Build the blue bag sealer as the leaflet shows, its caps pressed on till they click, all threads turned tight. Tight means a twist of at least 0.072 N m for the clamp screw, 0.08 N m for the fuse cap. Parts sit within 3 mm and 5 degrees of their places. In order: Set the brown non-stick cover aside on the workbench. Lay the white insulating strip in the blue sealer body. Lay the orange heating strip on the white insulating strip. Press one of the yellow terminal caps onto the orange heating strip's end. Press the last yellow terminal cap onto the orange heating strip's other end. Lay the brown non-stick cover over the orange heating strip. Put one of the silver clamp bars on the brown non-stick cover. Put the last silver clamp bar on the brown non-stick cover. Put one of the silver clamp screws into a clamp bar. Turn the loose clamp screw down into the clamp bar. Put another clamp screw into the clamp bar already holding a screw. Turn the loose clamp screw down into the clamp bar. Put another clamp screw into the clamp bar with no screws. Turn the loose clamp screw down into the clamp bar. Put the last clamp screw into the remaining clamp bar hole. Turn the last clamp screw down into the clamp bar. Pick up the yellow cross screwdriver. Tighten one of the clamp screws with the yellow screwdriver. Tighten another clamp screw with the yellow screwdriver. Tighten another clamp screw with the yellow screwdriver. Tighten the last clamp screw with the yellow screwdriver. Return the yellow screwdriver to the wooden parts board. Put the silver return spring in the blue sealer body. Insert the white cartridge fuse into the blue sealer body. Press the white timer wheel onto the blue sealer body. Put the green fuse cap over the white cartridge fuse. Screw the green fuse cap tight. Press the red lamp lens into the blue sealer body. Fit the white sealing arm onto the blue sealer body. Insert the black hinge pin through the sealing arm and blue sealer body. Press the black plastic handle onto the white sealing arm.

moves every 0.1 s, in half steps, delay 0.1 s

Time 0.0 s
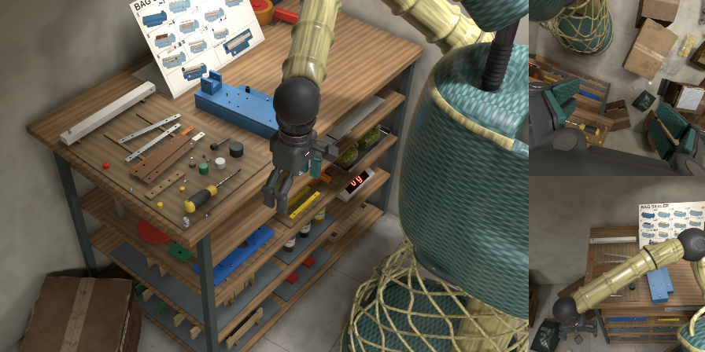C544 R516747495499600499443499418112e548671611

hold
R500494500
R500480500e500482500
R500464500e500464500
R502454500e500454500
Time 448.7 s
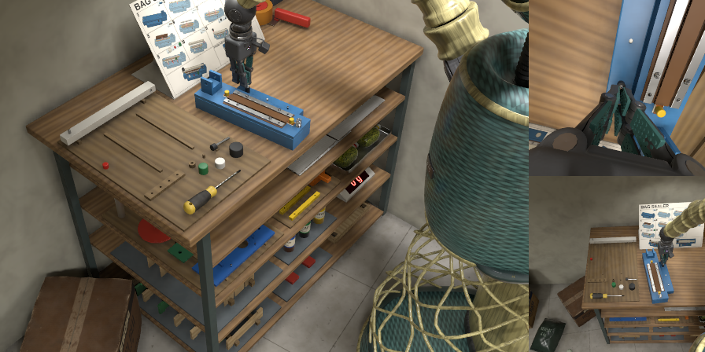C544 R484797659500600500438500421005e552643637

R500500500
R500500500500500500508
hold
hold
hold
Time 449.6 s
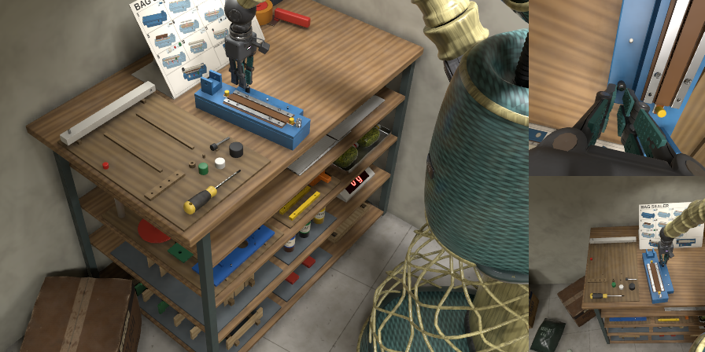C544 R484797660500600500438500421014e552643637

R501470496500500500534
R497448487500502500500
R493434471
R487440445500504500500e520466454
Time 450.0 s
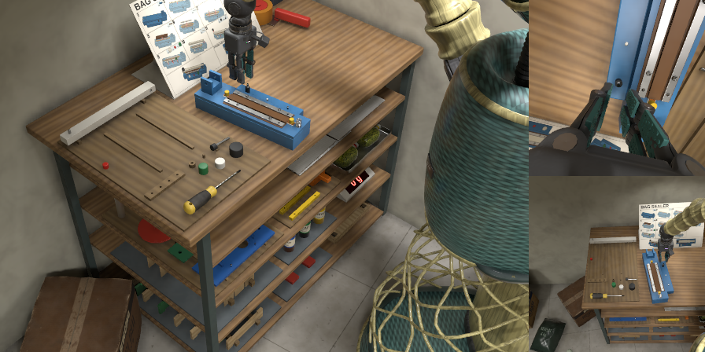C544 R484790658500600500437500422037e556639635

R481456421500506498500e507474442
R476478401500508498500
R471492387500510500500
R470500383500510500500
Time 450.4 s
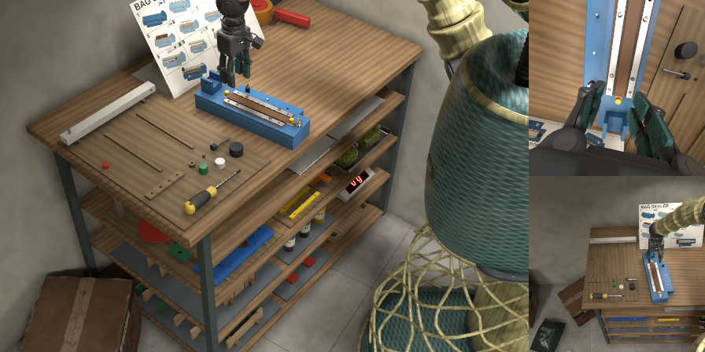C544 R479782637500600501433501426048e556633617

R470500383500510500500
R472500383500510500500
R471500385498510500500
R471504385498508501500
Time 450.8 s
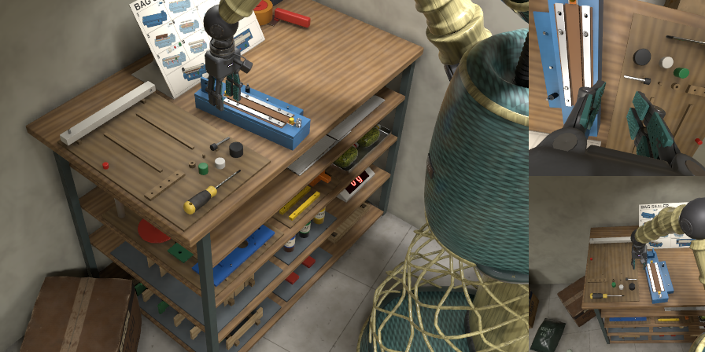C544 R474782614501600501428501431048e553634603

R472512392500508502500
R477530412500508500500
R484548434
R489564462498502500500
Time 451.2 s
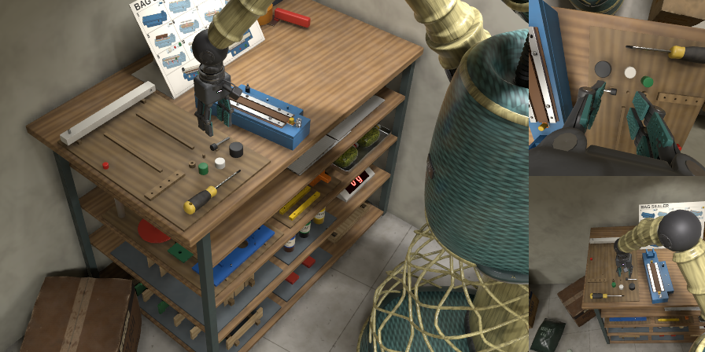C544 R469789591501600501424502435048e546639584

R496568484498502501500
R499554496
R500532498
R500512500
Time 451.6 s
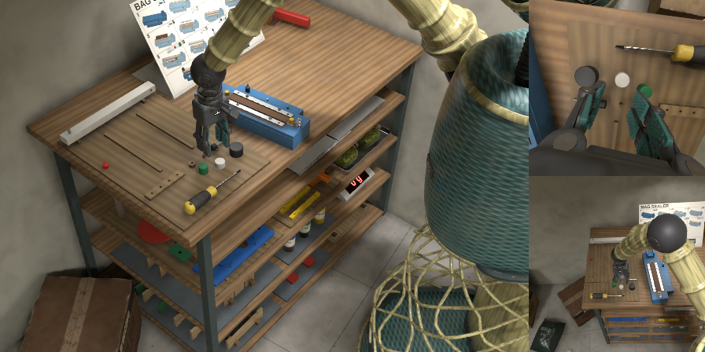C544 R468800589501600500423501436048e539645584

R502504500
hold
hold
R507508487500500500488
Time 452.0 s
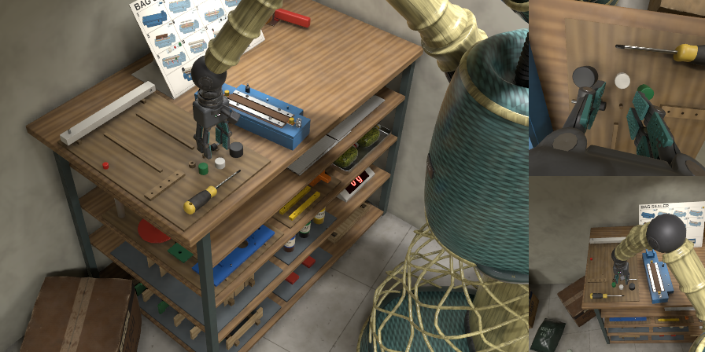C544 R468801589500600500423500436048e539645584

R514520477
R514530479
R507532489
R504528499
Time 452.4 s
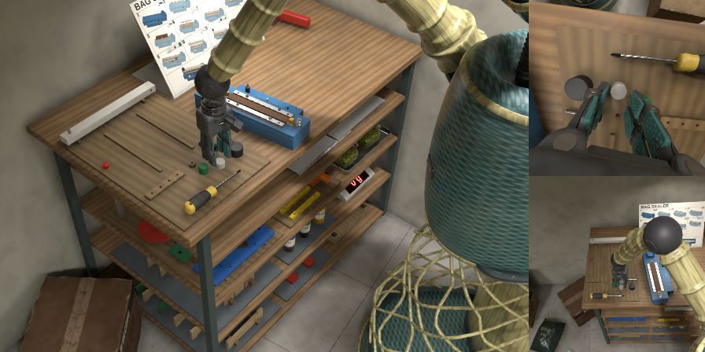C544 R470805586500600500424500436036e537647582

R502522500
hold
hold
R500498500500500500482
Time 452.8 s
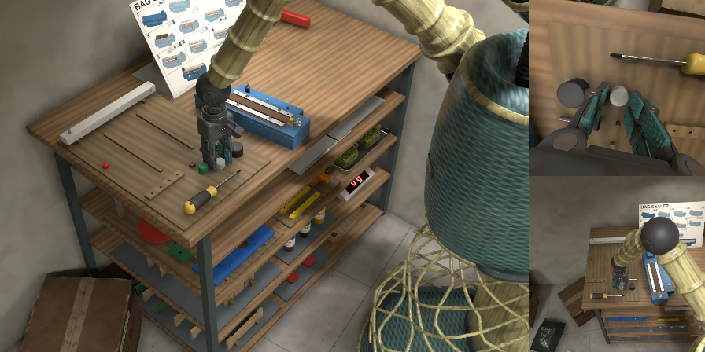C544 R470809586500600500423500436036e535649582

hold
hold
hold
hold
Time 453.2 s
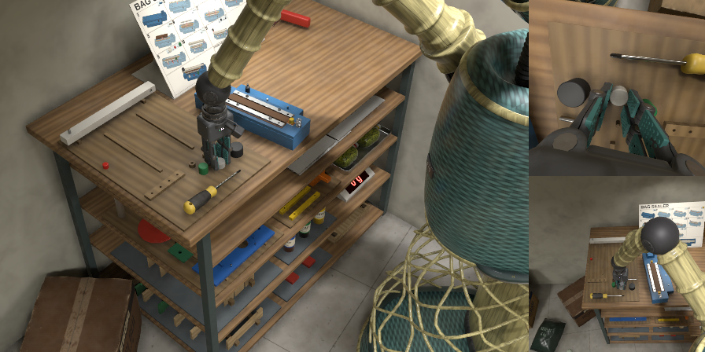C544 R470809586501600500424500436026e535649582

hold
R500490500
R502476500
R509454506500504500500
R516438517500512500500e542458505
R534430536500524500500e555450510
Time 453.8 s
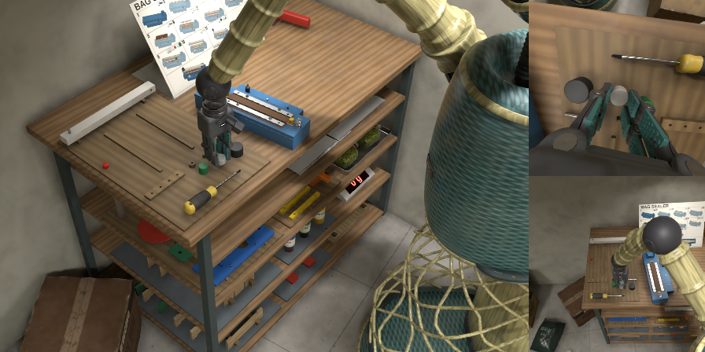C544 R471804586500600500423500436026e538646582

R552434555500536498500e562448509
R571452572500548498500
R580470582500554498500
R583488587500558498500
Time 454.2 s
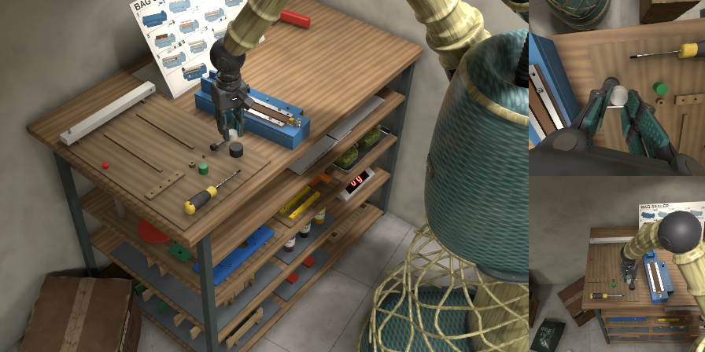C544 R483790600500600500407500463026e553633586

R585496590502558499500
R585500590502558499500
R585500588500558498500
R584500585500558498500
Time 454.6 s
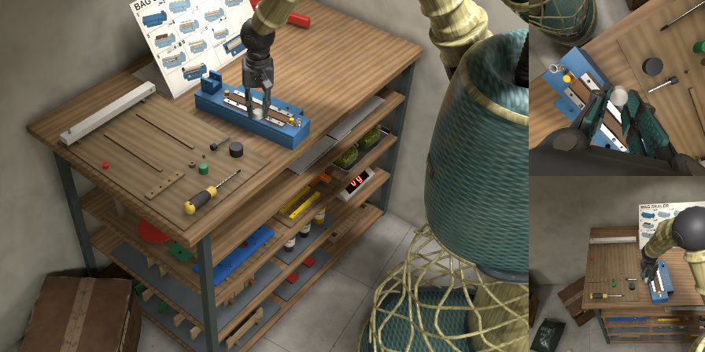C544 R501789619500600500400500505026e559629591

R578502582502554499500
R565506568502546499500
R549512552502534499500
R529530532502520499500
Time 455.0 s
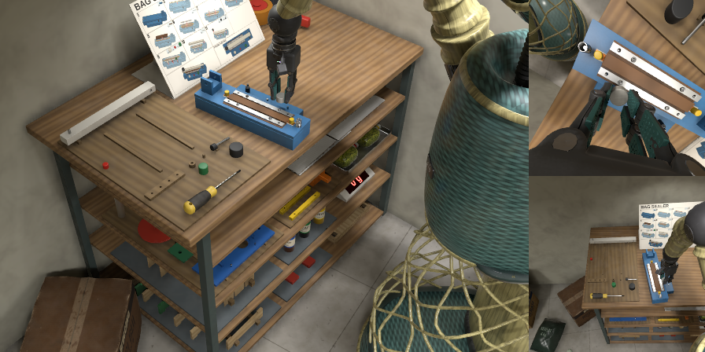C544 R516789636501600500409501541026e561627597

R514546516502510500500
R505536505
R500516500500500500500
R500502498
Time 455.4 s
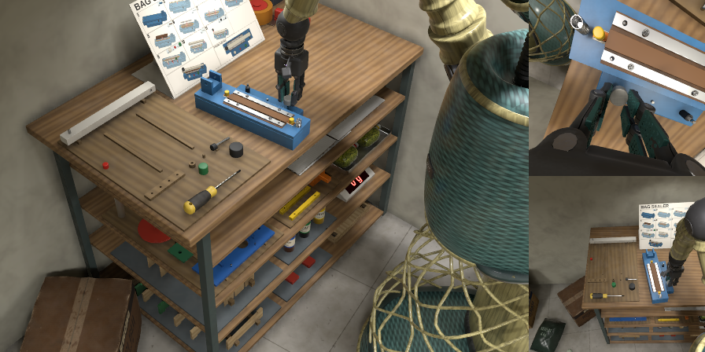C544 R519797639501600500412500547026e557630602

R500502498
hold
hold
hold
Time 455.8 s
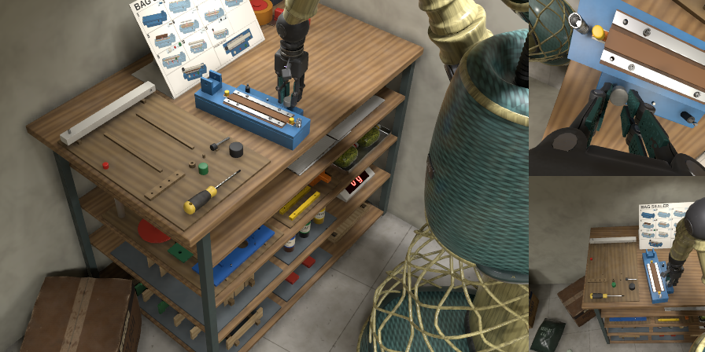C544 R519797639501600500412500547026e557631603

hold
R500502498
R499506498
R499506498
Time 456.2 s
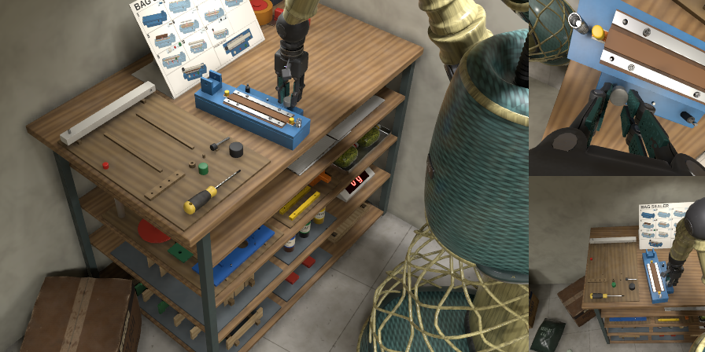C544 R519798639501600500412500547026e556631603

R500506498
R500506500
R500508500
R500510500
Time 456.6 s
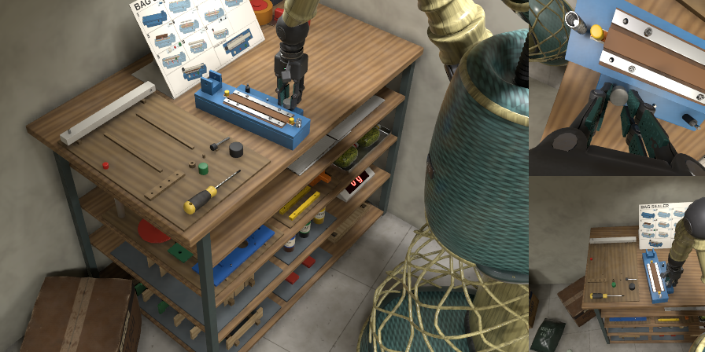C544 R519799639501600500412500547026e555632603

R500510498
R500508498
hold
R500502500
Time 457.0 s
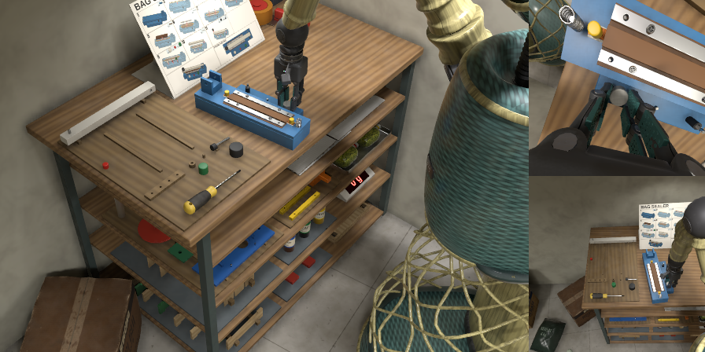C544 R519801639501600500412500547026e554633605

hold
hold
R500506500
R500510498
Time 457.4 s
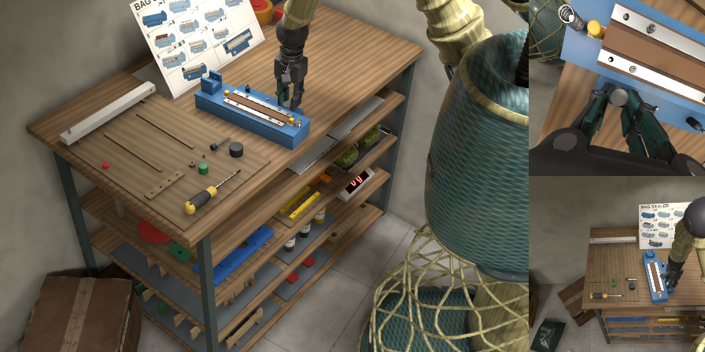C544 R519801639500600500412500547026e554633606

R500516498
R500520500
R500520498
hold
